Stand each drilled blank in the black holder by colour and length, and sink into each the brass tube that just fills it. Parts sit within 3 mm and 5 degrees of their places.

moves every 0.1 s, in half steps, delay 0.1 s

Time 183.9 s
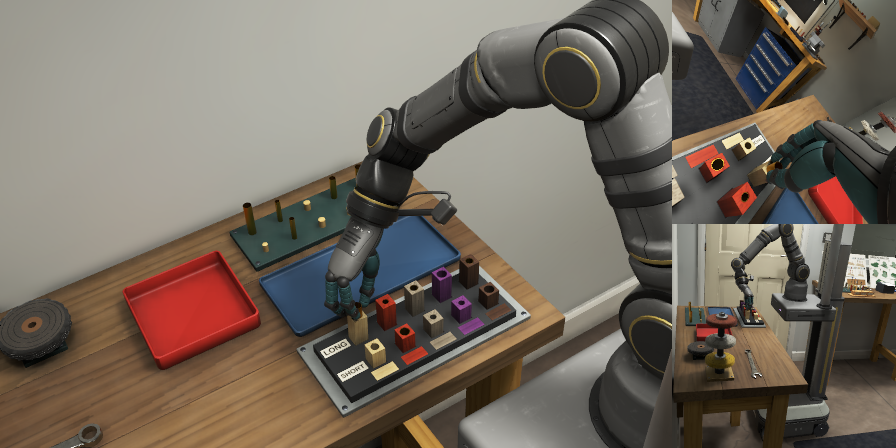C541 R491691425501600497427499431011t513526605i520549606m506550606e549595403

R470466574500520500500t500494499i500509499m500508499
R456478609502528501500
R448490630502534501500t500498500i500504500m500504500
R443502641502538501500
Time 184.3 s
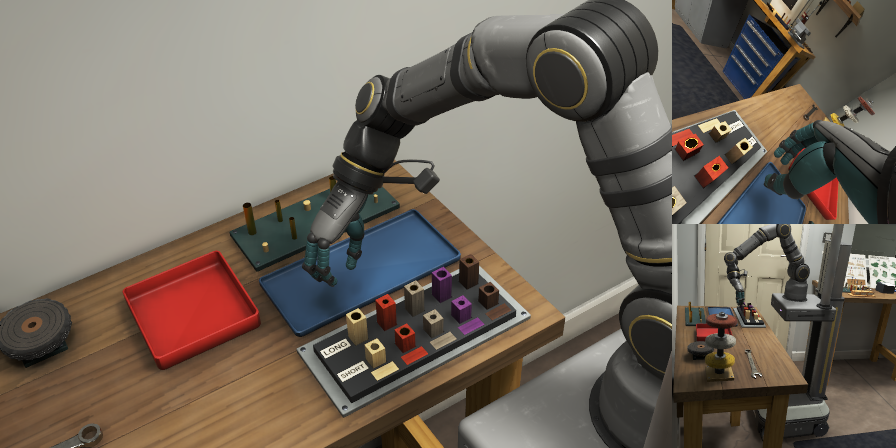C541 R485685438501600498420499441024t513521604i520557605m506557605e548597406

R442510645502538501500
R444518639504538501500
R448524630504536501500
R456530609504530501500
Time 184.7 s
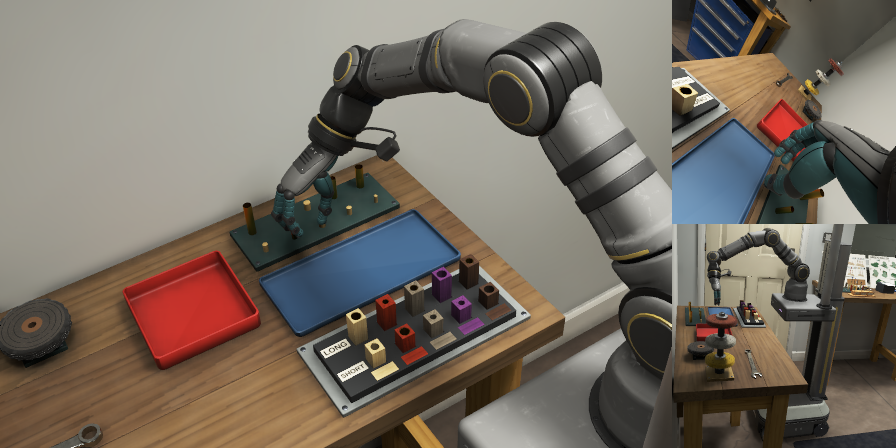C541 R475687463501600498408500460024t513521605i520558605m506558605e540608417

R465532587504524501500
R478532554
R490528526
R497520507
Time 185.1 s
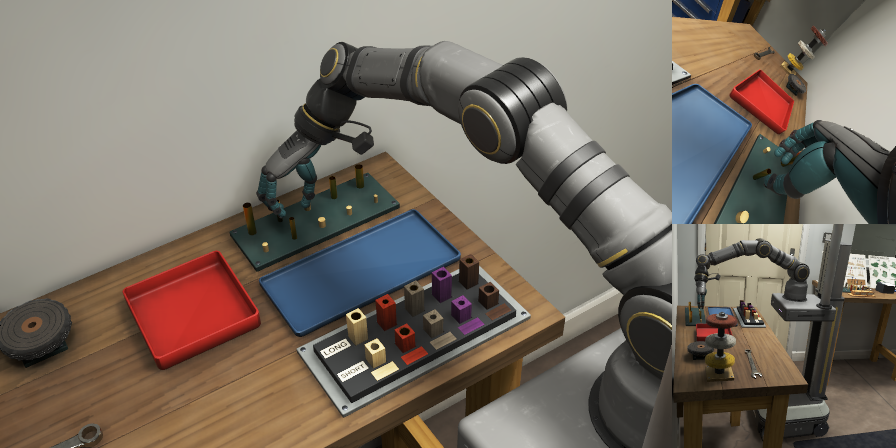C541 R469693477500600500404500473024t513521605i520558605m506558605e536622425

hold
hold
R502500501500502500500
hold
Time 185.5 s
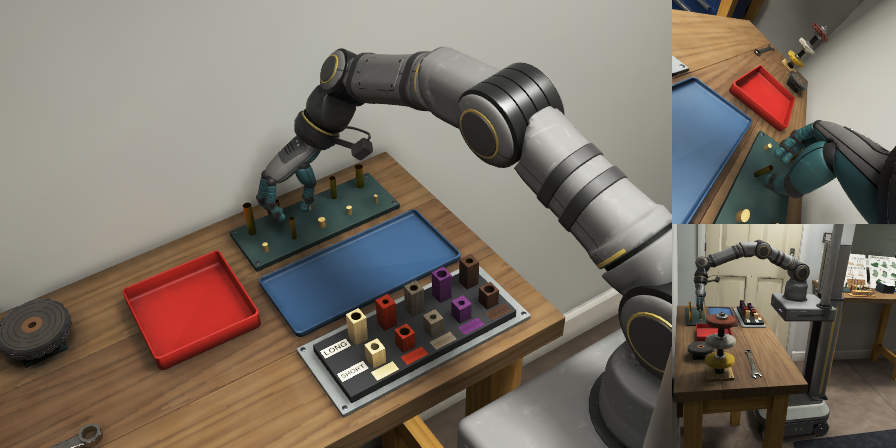C541 R469695477500600500404500473024t513521605i520558605m506558605e535624426

hold
hold
R500508500t500507500i500495500m500495500
R500518500
R500524500i500494500
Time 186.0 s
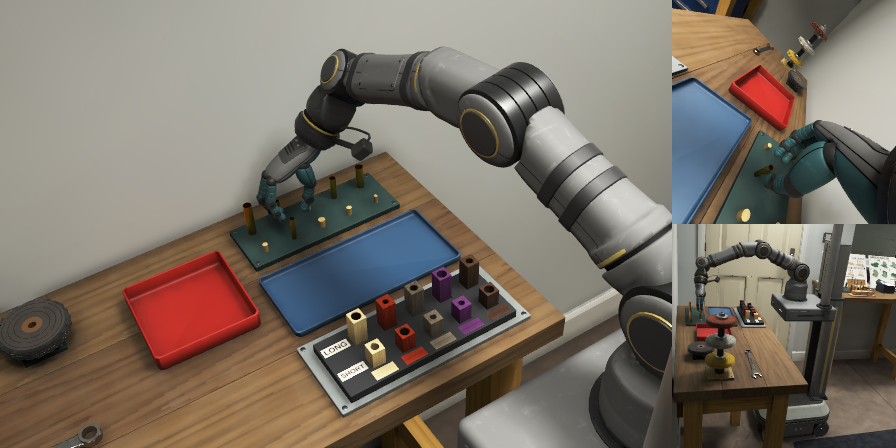C541 R469695478500600500404500474023t513522605i520557606m506557605e535624426

R502522501t500506500i500494500m500495500
R502514501t500505500i500494500m500495500
Rt500505500i500494500m500495500
Rt500505500i500494500m500495500
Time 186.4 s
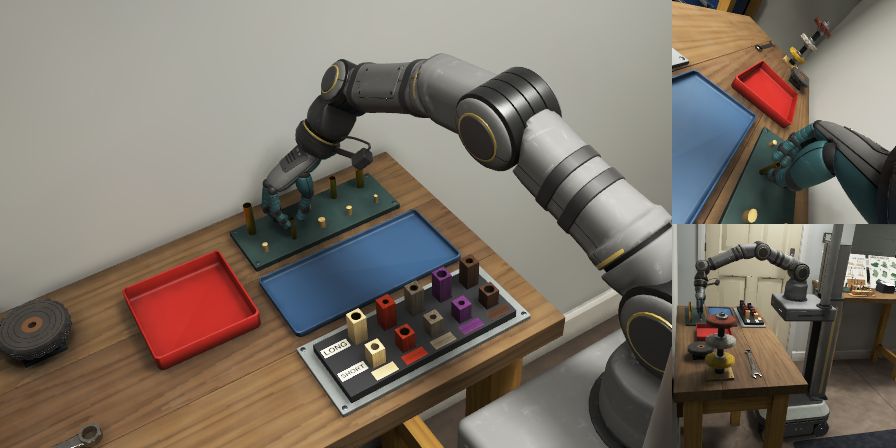C541 R469699478500600500404500474008t513530605i520550606m506551605e535626427

Rt500505500i500494500m500495500
Rt500501499m500499500
Rt500503498i499498498
Ri499499499
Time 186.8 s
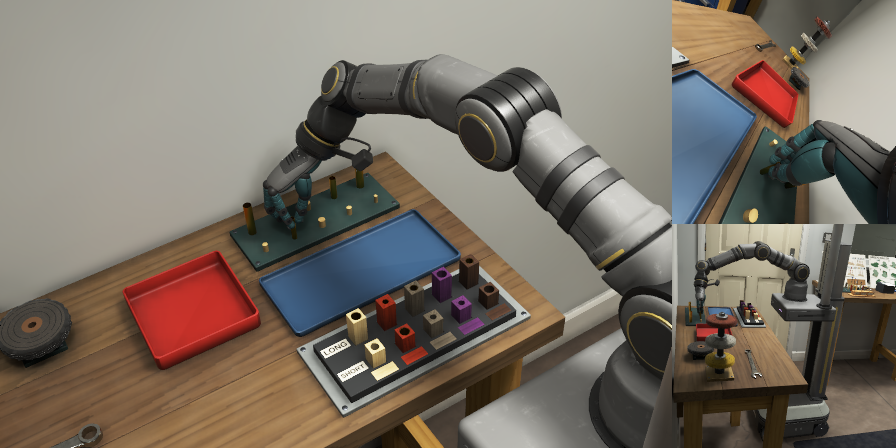C541 R468699478500600500404500474001t513532605i521545606m506547606e535626427

Ri500501499m500499499
hold
R502496501
R502484501
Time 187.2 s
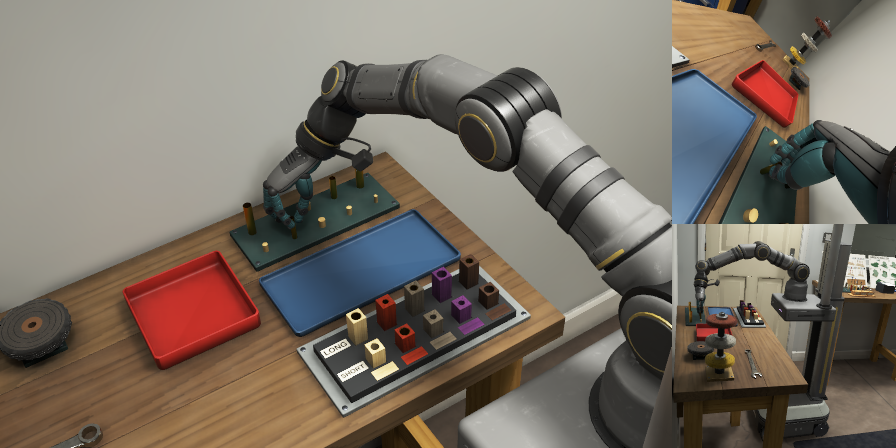C541 R469699478500600500404500474001t513533604i520546605m506548605e535626427

R503468497e497484490
R512448487500496500500e504462480
R526432472500492500500
R552432446499484502500
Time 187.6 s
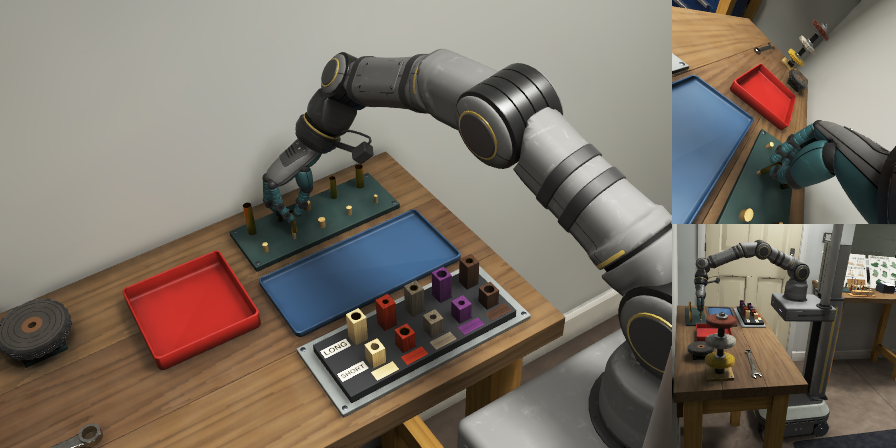C541 R469695477500600500404500473001t513533604i520546605m506548605e535623425

R575442420499478502500
R589456402500472500500
R594462396500470500500
R597470393500470500500
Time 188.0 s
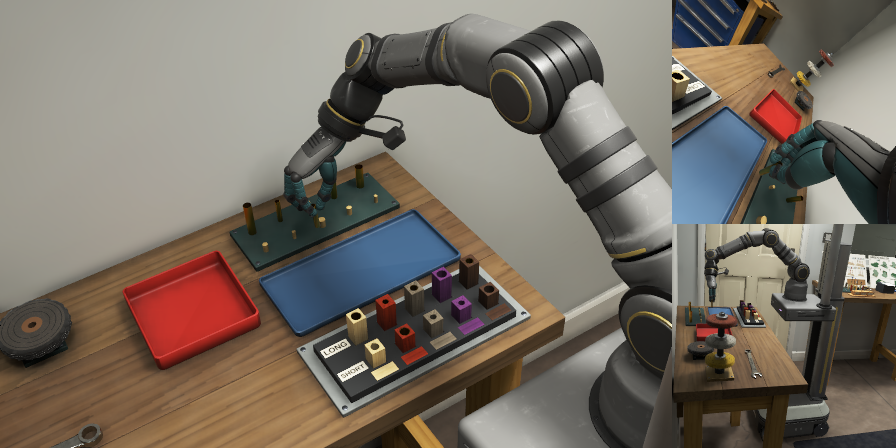C541 R482684463499600501408500460001t513533604i520546605m506548605e545603414

R599476393498470499500
R599482393498470499500
R599490393498470499500
R595502398498472499500
